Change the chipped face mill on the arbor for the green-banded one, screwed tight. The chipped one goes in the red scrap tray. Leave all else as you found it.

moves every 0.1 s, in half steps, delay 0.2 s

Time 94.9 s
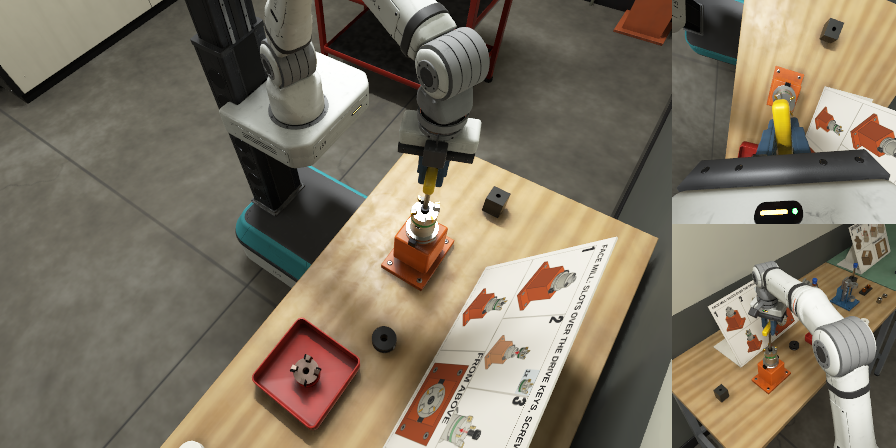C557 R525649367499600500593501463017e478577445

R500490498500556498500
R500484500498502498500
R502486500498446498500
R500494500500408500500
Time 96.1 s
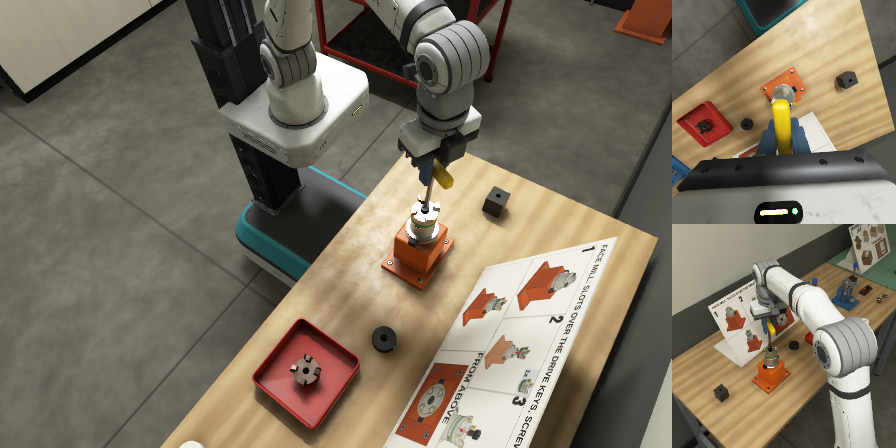C557 R525647367500600500584500554017e478577446

R500500502500390500500
R498498502500390500500
R498498502500390500500
R498498500500390500500
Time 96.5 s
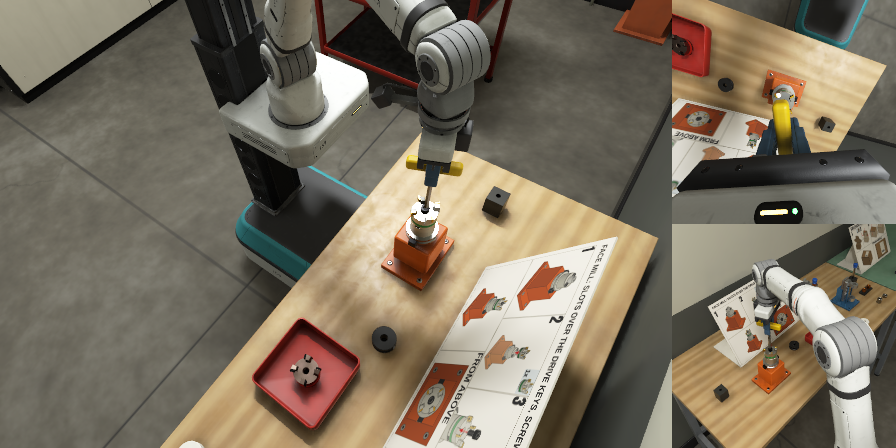C557 R525647367500600500526500597017e478577446

R500500500500390500500
R498500500500390498500
R498498500500390498500
R498498500500390500500
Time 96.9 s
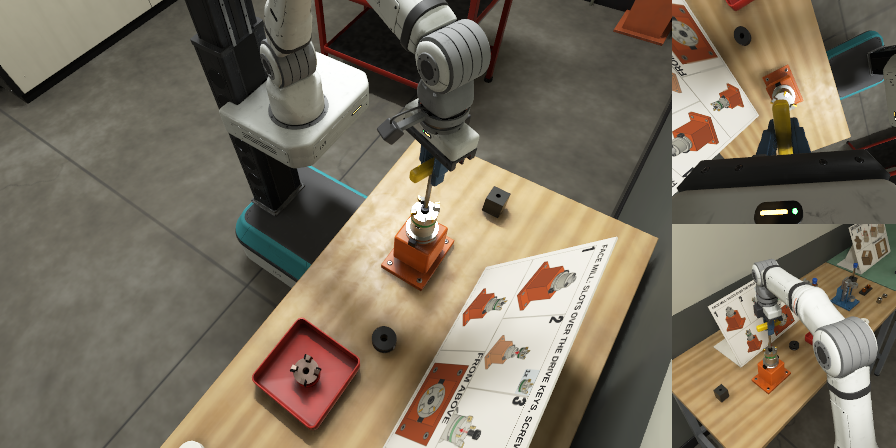C557 R525647368500600500446500584017e478577446

R500498500500390500500
R500500500500398500500
R498508500500436500500
R498514500
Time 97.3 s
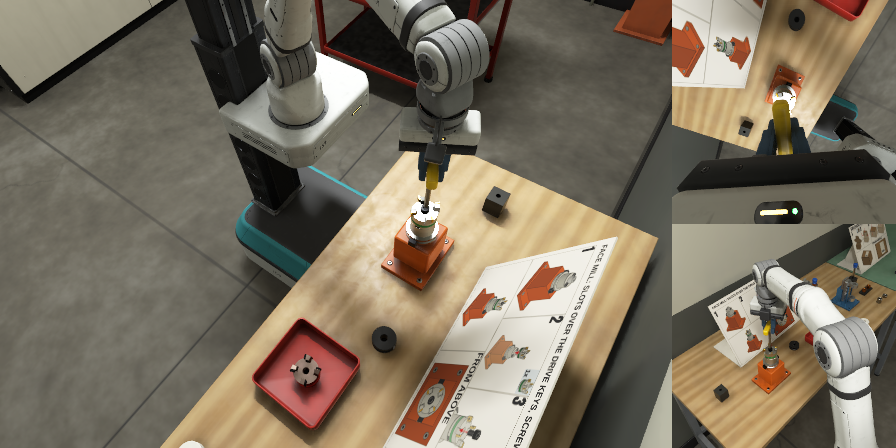C557 R525647368500600500400500506017e478577446

R500510500500496500500
R500504500
hold
hold
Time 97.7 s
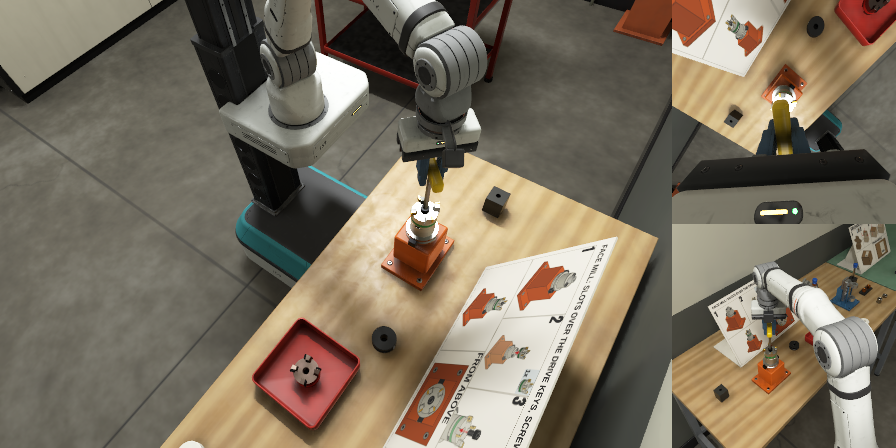C557 R525649368500600500401500487017e478577446

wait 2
R500498500500544500500
R500498500500590500500
R500498500500606500500
R502498500500606500500
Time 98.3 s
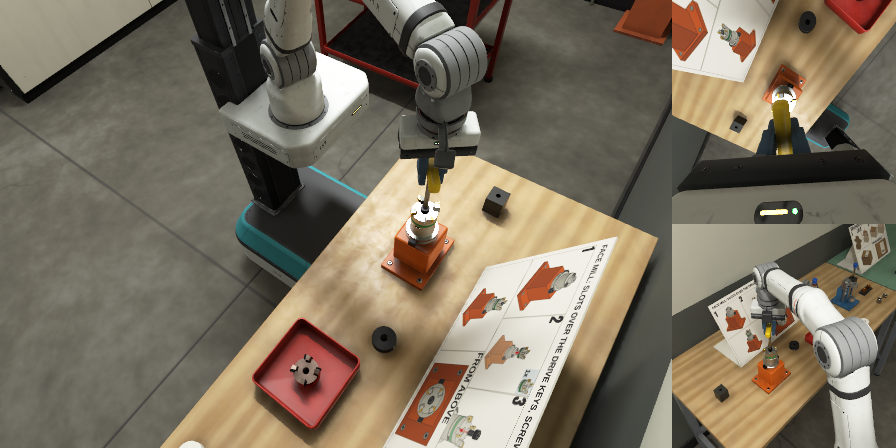C557 R525649368500600500400500500017e478577446

R502498500500608500500
R502498500498608500500
R502498500498608500500
R502498500500606500500
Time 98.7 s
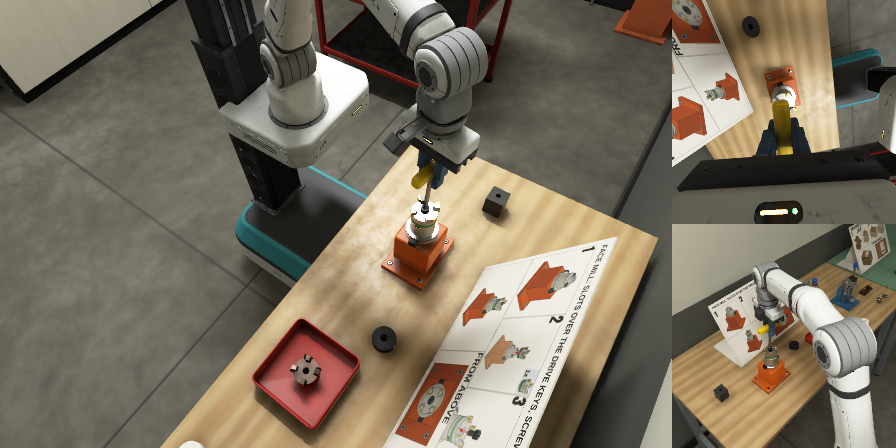C557 R525649367500600500439499580017e478577446

R502498500500606498500
R502498500500608498500
R502498500500608498500
R502498500500608500500
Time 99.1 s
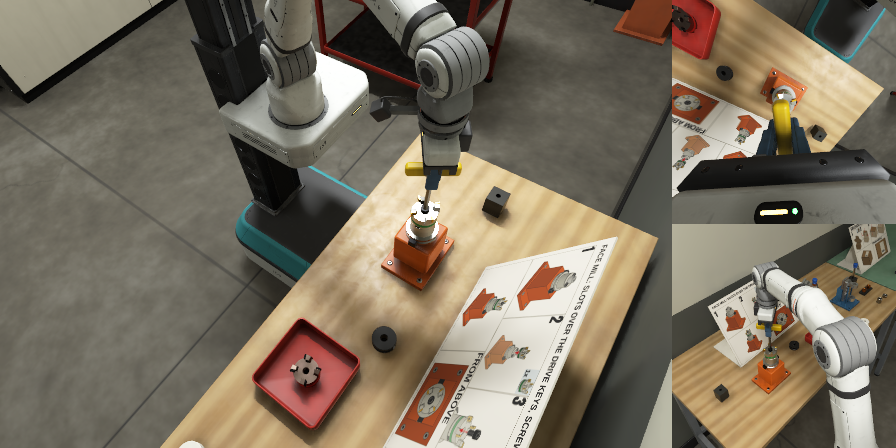C557 R525649367499600500516500599017e478577446

R502498498500608498500
R500498498500606498500
R500498498500606498500
R500498500498608500500
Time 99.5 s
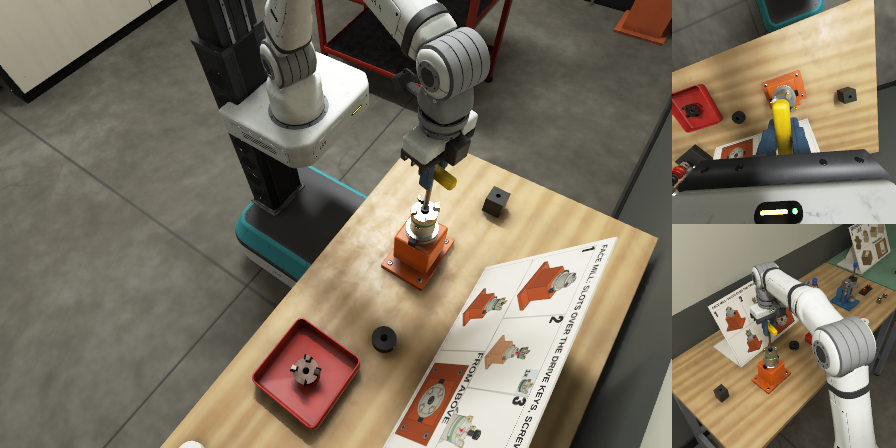C557 R525649367499600500583500556017e478577445

R500498500498608500500
R500498498498606498500
R500498498500596498500
R500500498500586500500
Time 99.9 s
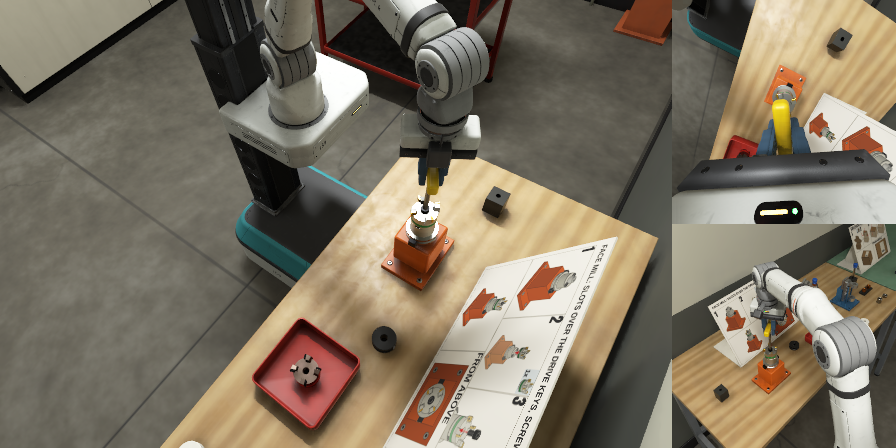C557 R525649367499600500598501479017e478577446

R500500498500582500500
R500500500500582500500
R500500500500584500500
R500500500500586500500
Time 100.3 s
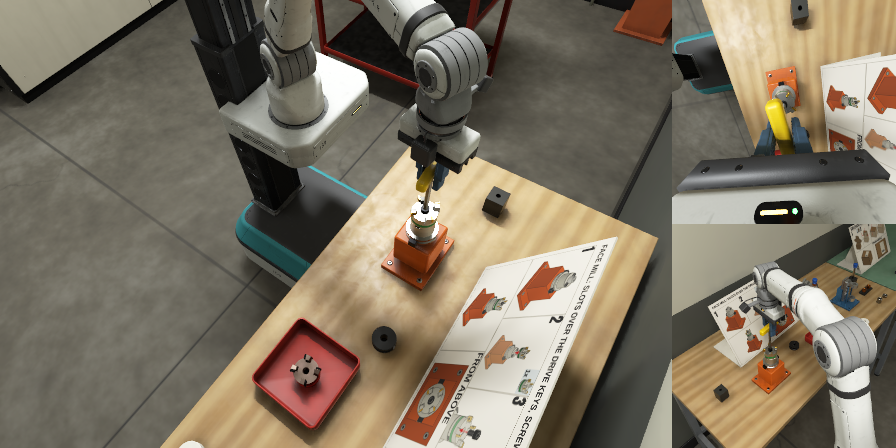C557 R525649367500600500573500432021e478577446

R500500500500586498500
R500500500500580498500
R500500500500554500500
R502500500500528500500
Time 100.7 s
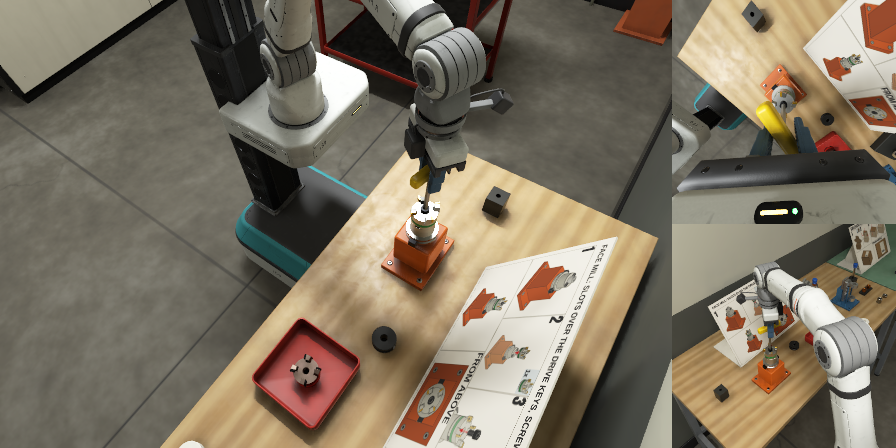C557 R524649367500600500519500402029e478577446

hold
hold
R502500500500494500500
R502500500500472500500
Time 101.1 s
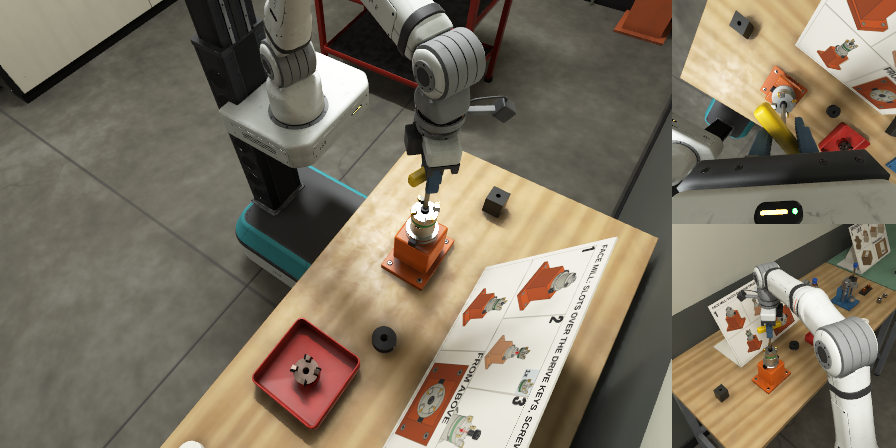C557 R524649367500600500507500400031e478577446

R502500498500458500500
R500500498500452500500
R500500498500446500500
R500494498500444500500
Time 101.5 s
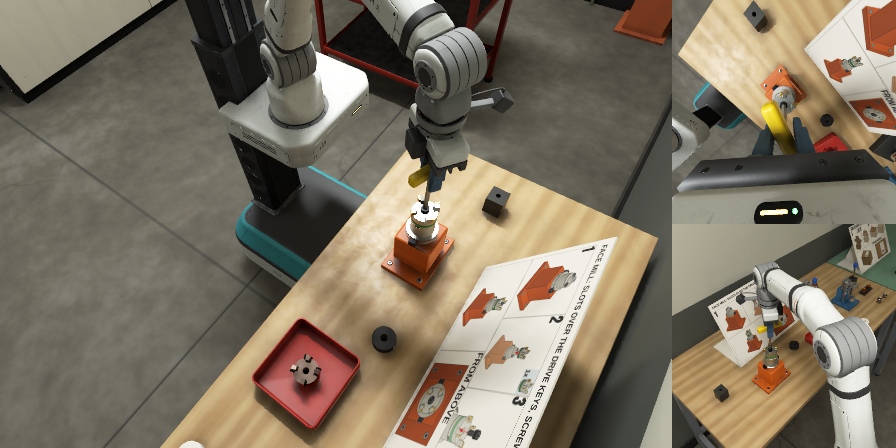C557 R525649367500600500532500405024e478577446

R502474500500464500500
R509452502498486498500
R528464516498492498500
R550492532500490500500
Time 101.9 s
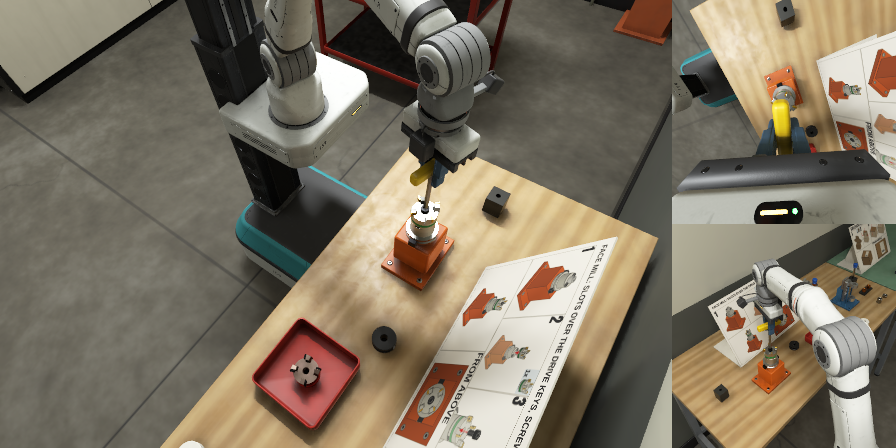C557 R525646367500600501561501421018e478577446

R571526542500488500500
R583548549500486500500
R584560553500486500500
R584564553500486500500
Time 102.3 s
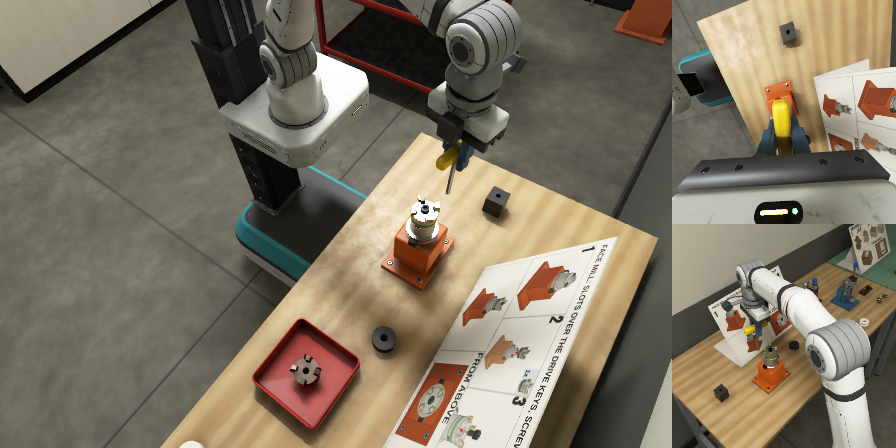C557 R537647374500600500567500426017e481577448

R584562553502486500500
R584560555502486498500
R584564553500488498500
R576566548500488498500
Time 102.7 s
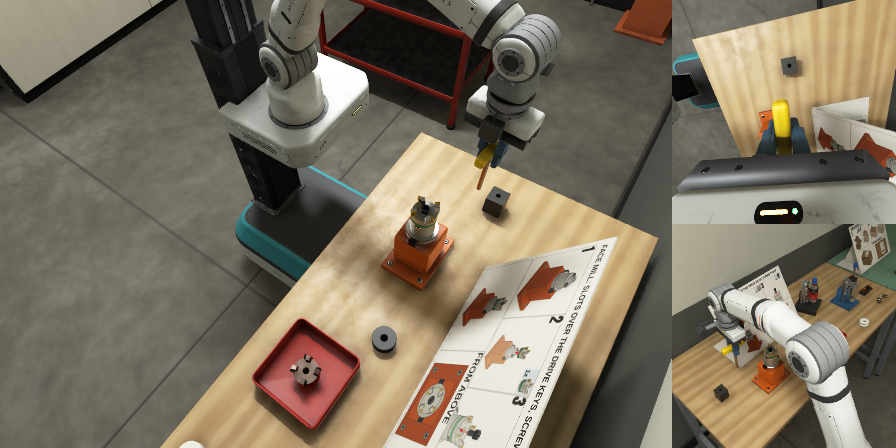C557 R556660386499600500574501433017e490580448

R553568533500490500500
R524564517500494500500
R508540506
R500514502
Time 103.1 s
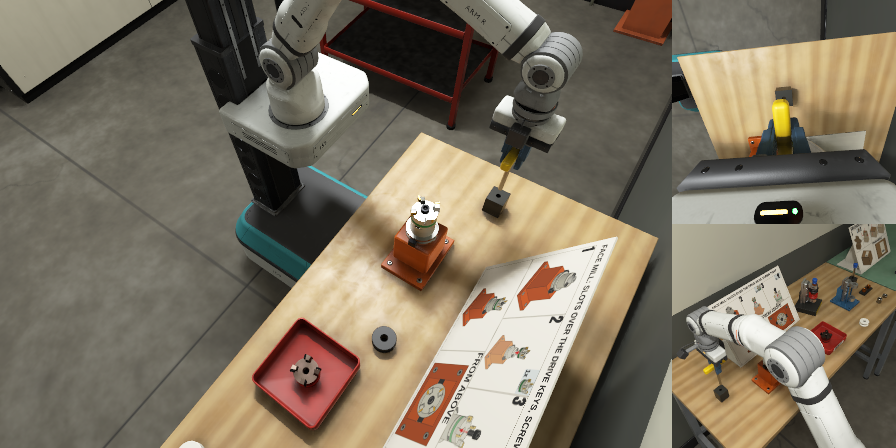C557 R570675394499600500580501439017e501585448

hold
hold
hold
hold
hold
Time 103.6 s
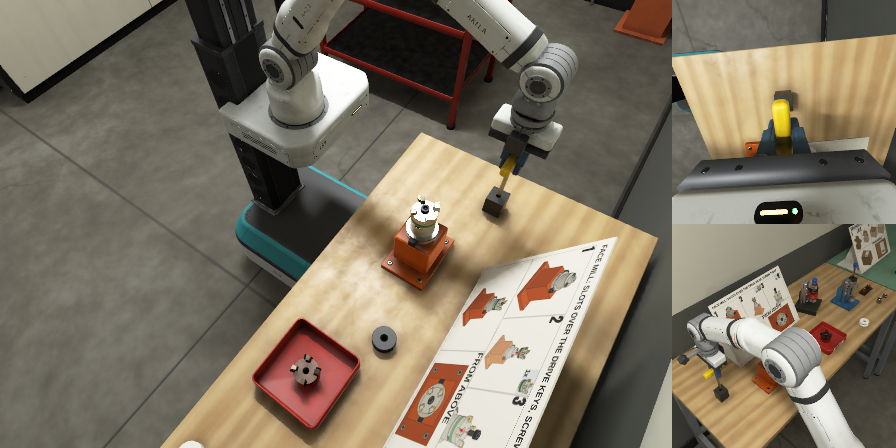C557 R571679395500600500580500440017e502586447

R500504500
R502508502
R500510502
R500510502
R500508500
R500508500
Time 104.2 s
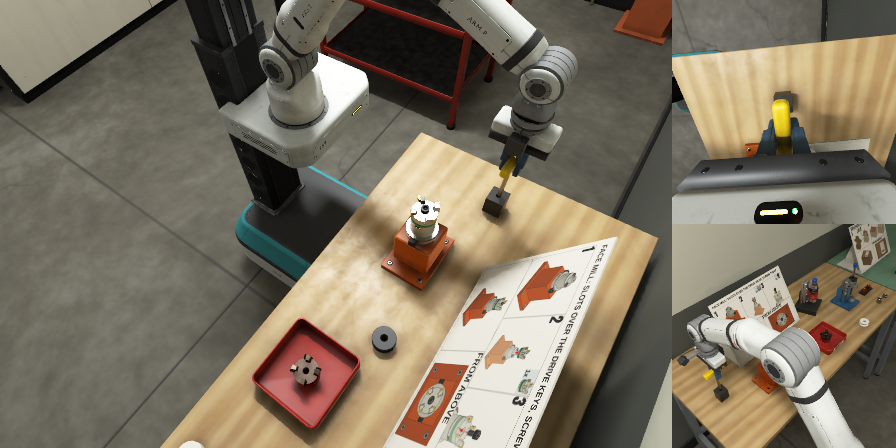C557 R571681395500600500580500440017e503587447

hold
hold
hold
R500526500
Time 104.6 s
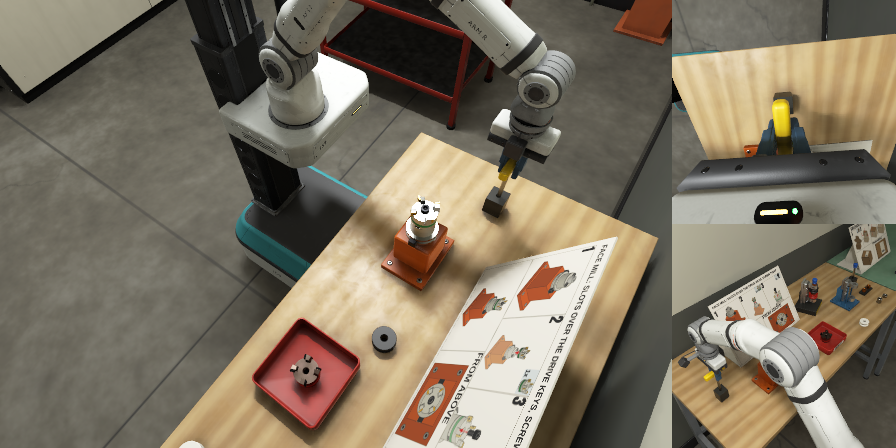C557 R571682395500600500580500440017e503587447

R500550500
R500550500
R500536500500500498515
R500518500
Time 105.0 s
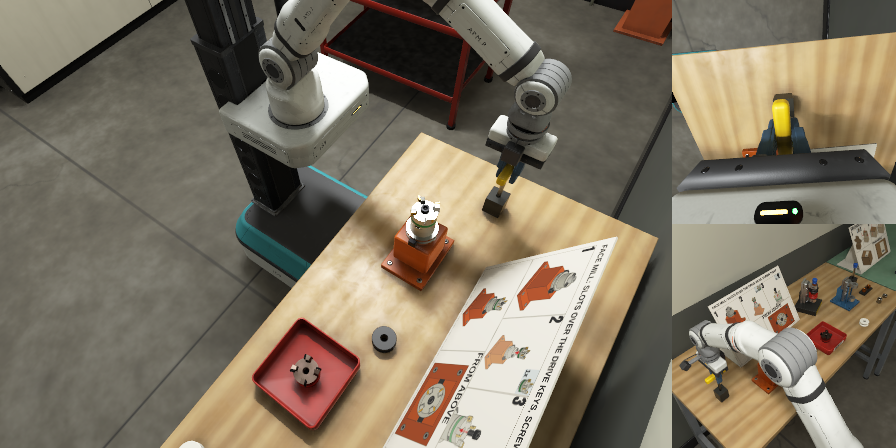C557 R571688395499600500580500440017e505588445

hold
hold
hold
hold
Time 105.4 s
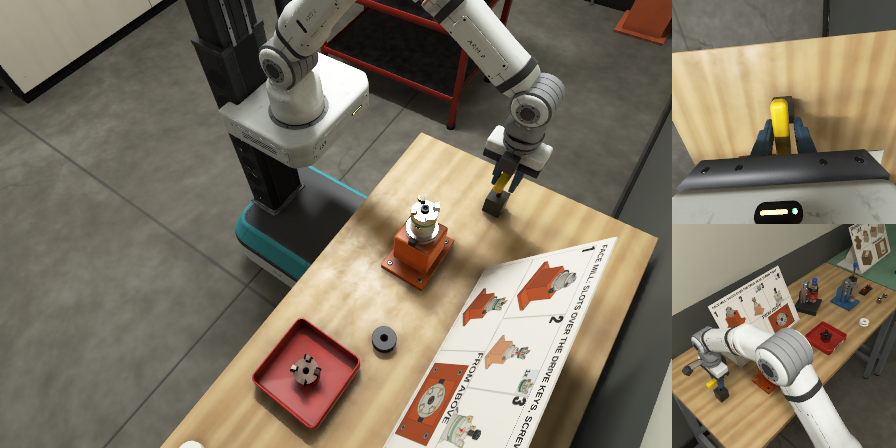C557 R571693395500600500580500440032e506590444

hold
hold
R500476500
R498448500
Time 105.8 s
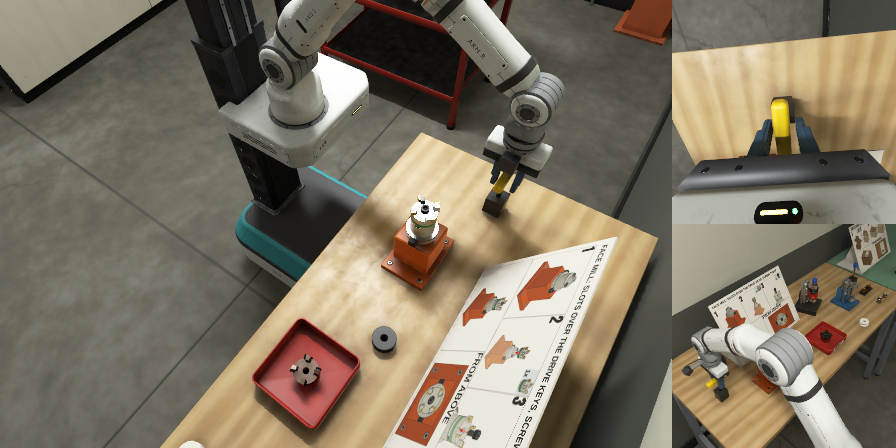C557 R571693395500600500580500440032e506590444

R497418503
R491404506500500500528
R481402515
R466410524
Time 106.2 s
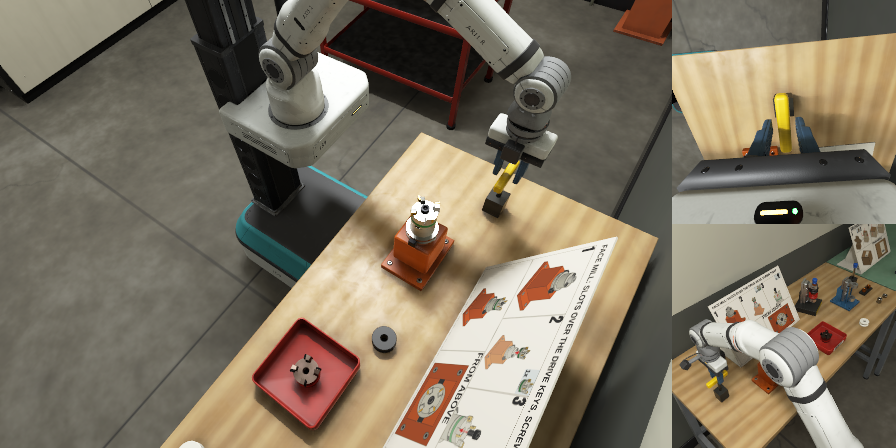C557 R570683395500600500580500440032e503587447

R465428526
R472452521
R486476511
hold
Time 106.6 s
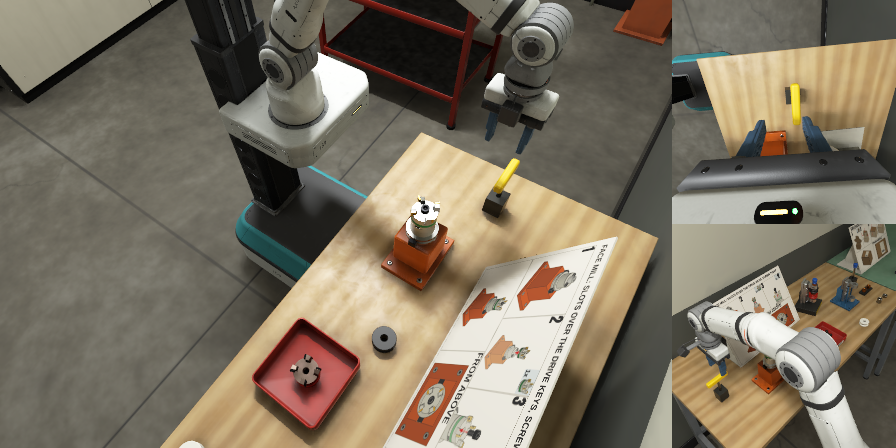C557 R565663400501600500580499440057e493579454

hold
hold
hold
hold
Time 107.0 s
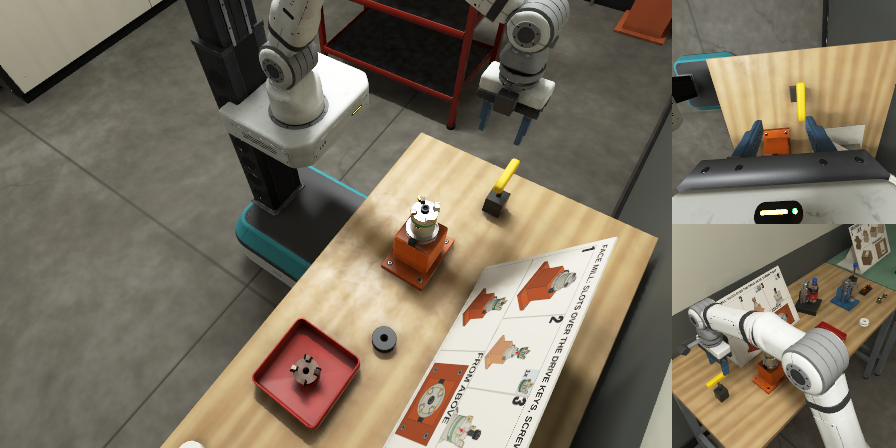C557 R563660401500600500580499440060e491578455

hold
hold
hold
hold
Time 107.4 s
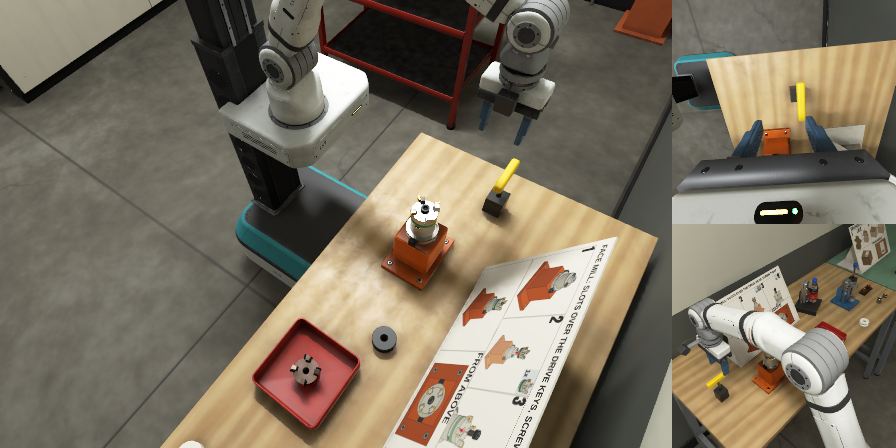C557 R563660401500600500580500440060e491578455

hold
hold
hold
hold
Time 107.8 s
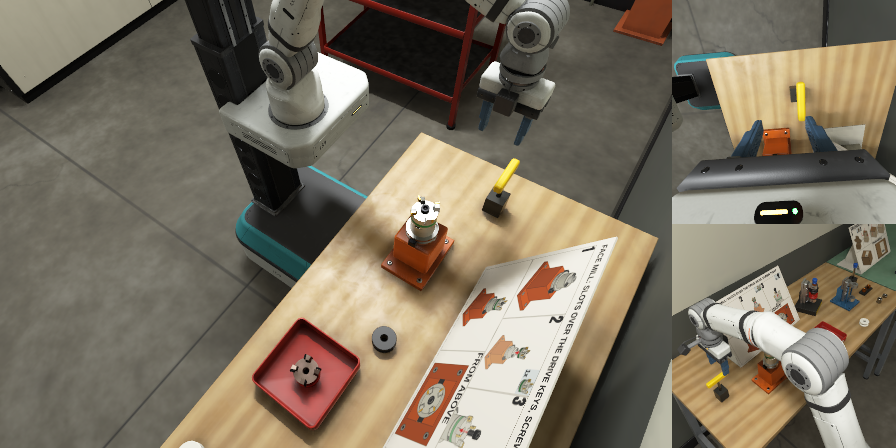C557 R563660401500600500580500440060e491578455

done
